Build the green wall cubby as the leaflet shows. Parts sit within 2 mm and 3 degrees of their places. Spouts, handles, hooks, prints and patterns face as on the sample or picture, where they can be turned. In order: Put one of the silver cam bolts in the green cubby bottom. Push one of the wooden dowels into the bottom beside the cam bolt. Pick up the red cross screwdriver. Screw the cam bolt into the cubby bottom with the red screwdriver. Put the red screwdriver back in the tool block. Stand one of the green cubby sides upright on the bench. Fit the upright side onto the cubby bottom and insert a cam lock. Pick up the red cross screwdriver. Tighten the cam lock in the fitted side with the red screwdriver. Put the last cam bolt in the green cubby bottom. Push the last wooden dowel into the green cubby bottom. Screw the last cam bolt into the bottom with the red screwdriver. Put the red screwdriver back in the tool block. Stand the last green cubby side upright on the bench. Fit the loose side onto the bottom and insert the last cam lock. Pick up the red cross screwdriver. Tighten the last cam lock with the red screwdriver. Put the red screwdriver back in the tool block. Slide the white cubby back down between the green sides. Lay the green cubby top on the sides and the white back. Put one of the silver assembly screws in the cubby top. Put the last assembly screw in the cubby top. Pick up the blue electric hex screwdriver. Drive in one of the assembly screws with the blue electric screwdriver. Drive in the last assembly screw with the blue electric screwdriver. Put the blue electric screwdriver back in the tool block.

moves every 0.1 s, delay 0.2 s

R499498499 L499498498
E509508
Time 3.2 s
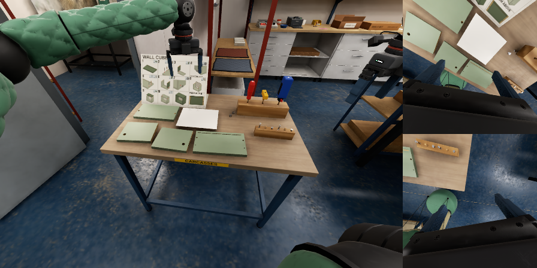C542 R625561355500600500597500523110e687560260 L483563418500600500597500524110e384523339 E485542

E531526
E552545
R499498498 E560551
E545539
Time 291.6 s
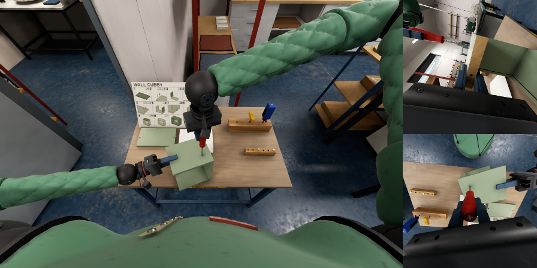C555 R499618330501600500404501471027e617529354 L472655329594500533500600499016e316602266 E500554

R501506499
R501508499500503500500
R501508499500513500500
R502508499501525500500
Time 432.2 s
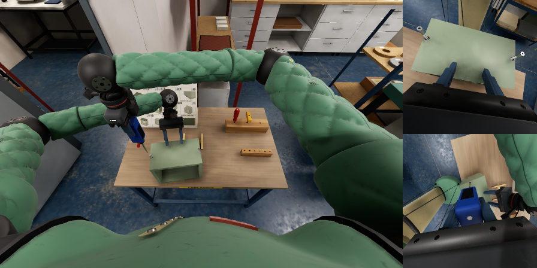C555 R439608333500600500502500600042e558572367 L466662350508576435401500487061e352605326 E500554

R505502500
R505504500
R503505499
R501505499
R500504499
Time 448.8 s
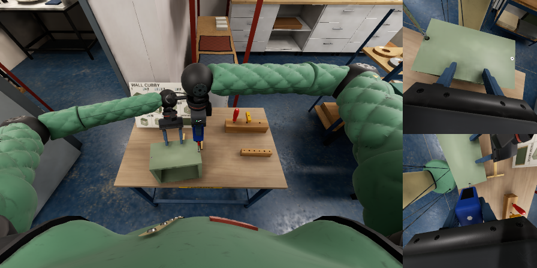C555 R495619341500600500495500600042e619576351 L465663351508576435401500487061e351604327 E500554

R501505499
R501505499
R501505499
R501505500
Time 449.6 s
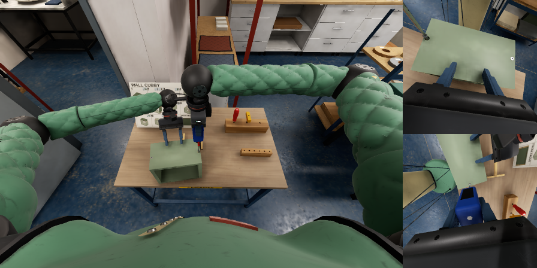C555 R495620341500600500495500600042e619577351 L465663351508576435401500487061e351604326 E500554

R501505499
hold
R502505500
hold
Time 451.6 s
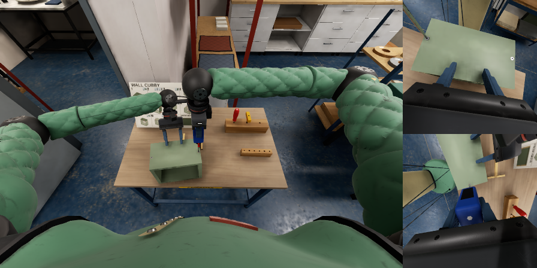C555 R495623341499600500494500600042e620578351 L465663351508576435401500487061e351604326 E500554

R501505500
hold
R501506499
hold
R501507500
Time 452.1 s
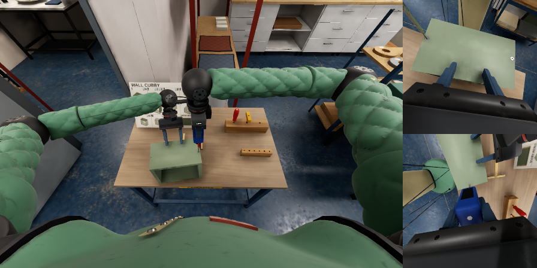C555 R495623341500600500494500600042e620578351 L465663351508576435401500487061e351604326 E500554

hold
hold
R501508499
hold
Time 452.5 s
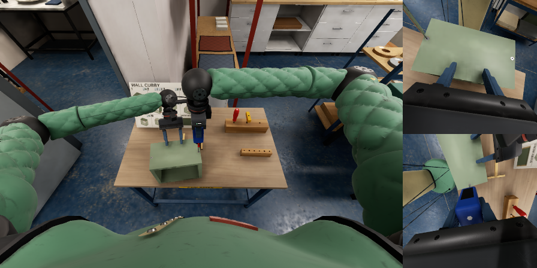C555 R495623341500600500494500600042e620578351 L465663351508576435401500487061e351604327 E500554

hold
hold
R501505500500504500500
R501502500500503500500
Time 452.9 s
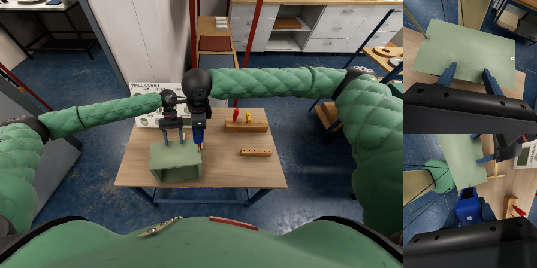C555 R495623341500600500494500600042e620578351 L465663351508576435401500487061e351604327 E500554

R501496499500501500500
R503489500501500500500
R511483506 L501507497
R522485514 L501503497
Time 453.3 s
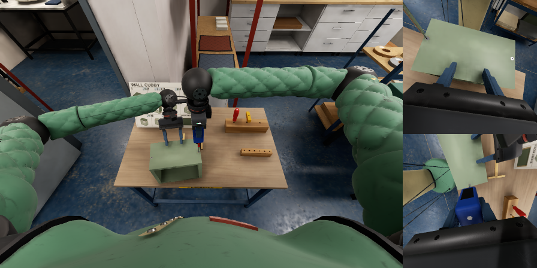C555 R495621341499600499493501600042e620577350 L465662351508575435401500487061e351604326 E500554

R536498523 L501497498
R547510531500501500500 L501490499
R553515535 L501484500
R553516534501501500500e544498467 L501483499
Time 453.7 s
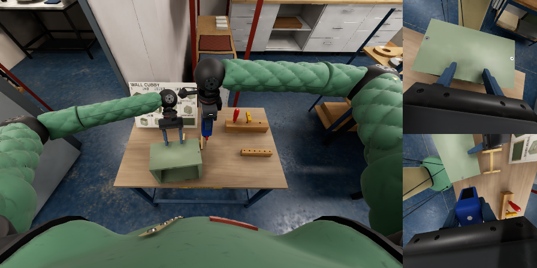C555 R507620348500600500493500600042e629574345 L466662350508576435401500487061e351604325 E500554

R552516535501502500500e538497469 L501488498
R550516534500502499500e532498472 L500494498
R550517535500502499500e528500473
R551517537e525501474 L499499500
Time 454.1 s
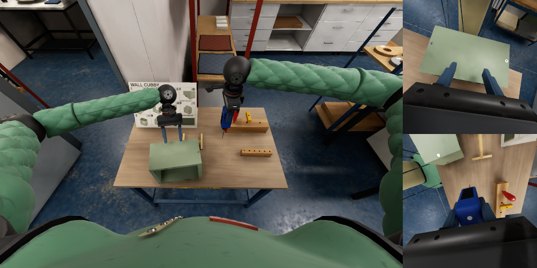C555 R532628365500600500496500600042e651573327 L465656350508576436401500488061e349601326 E500554

R551517537500502500500e521501477
R550516535e515501482
R550516535501502500500e512500485
R551516535e509500488
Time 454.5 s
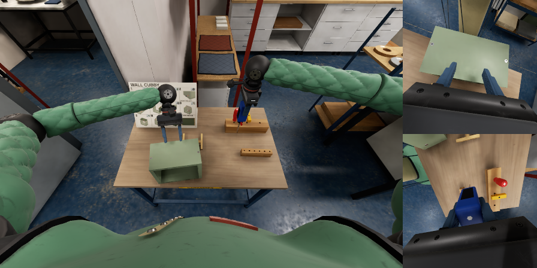C555 R554636381500600500498500600042e662572315 L465656350508576436401500487061e349601326 E500554

R550516535500502500500e506503491
R548515535500502500500e502503496
R547514534e500503499
R545514533501502499500e498504502
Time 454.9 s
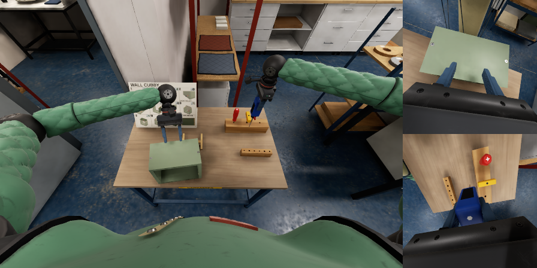C555 R577644397499600500501500600042e666572308 L465656350508576436401500488061e349601326 E500554

R536512527e496506504
R527508520e494504507
R515503511
R505499504
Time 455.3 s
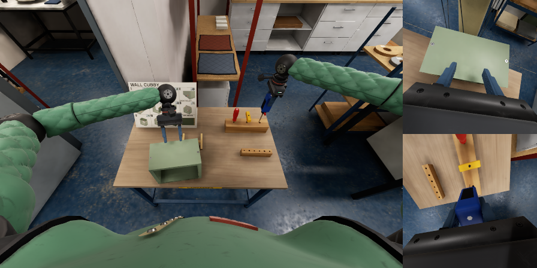C555 R594650408500600500503500600042e667573306 L465656350508576436401500488061e349601325 E500554

R501498501
hold
hold
hold
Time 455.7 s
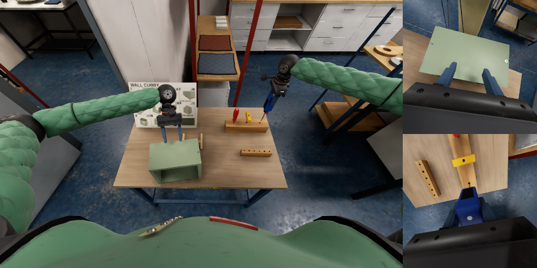C555 R596651410500600500503500600042e667573306 L465656350508576436401500488061e349601325 E500554

hold
hold
R498497498
R497496498 L497499499
R497496499
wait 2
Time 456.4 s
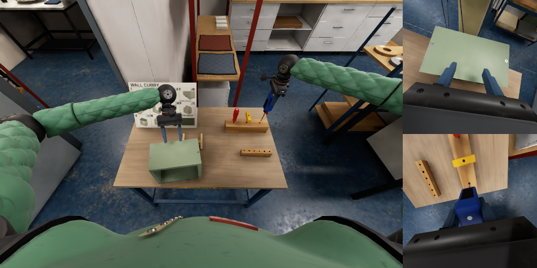C555 R596651410500600500503500600042e667573307 L464656350508576436401500487061e348601325 E500554

hold
R498499498
R498501498
R498504498
R498506499
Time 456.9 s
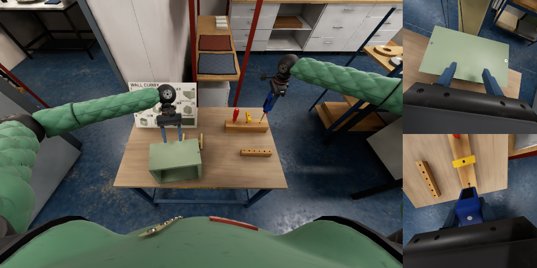C555 R595651410500600500503500600042e667573307 L464656350508576436401500488061e349601325 E500554

R498509499
R498512499
R498520499500500501500
R499527498
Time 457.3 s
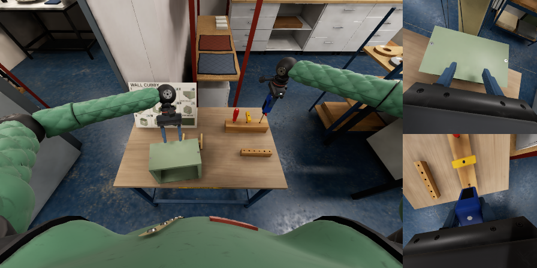C555 R595655410500600500503500600042e667574307 L464656350508576436401500488061e349601325 E500554

R499527498
R498522499
R498511499e492506509
R498503499
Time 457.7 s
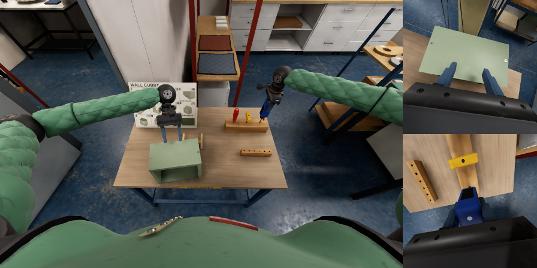C555 R595667410500600500503500600042e665580308 L464656350508576436401500488061e349601325 E500554

L498499498
hold
hold
hold
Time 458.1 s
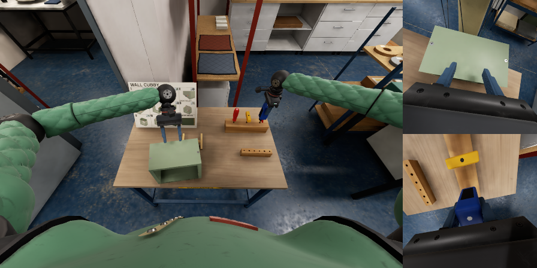C555 R595670410500600500503500600042e664580308 L464656350508576436401500487061e348601325 E500554

R499498499500500500526
hold
hold
R499497499
hold
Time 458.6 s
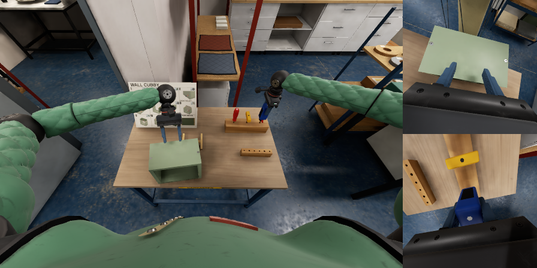C555 R595670410500600500503500600046e664580308 L464656350508576436401500488061e348601325 E500554

hold
hold
hold
R499493499 L499490499
R499485499 L499479499
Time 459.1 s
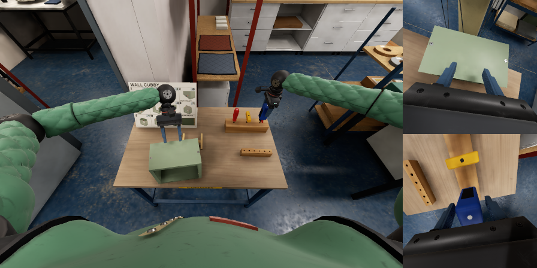C555 R595670410500600500503500600068e664580309 L464656350508576436401500488061e349601325 E500554

R499473499 L499464499e500485508
R499464498 L499455498e499481509
R500455498 L499460499
R500452499 L500476498
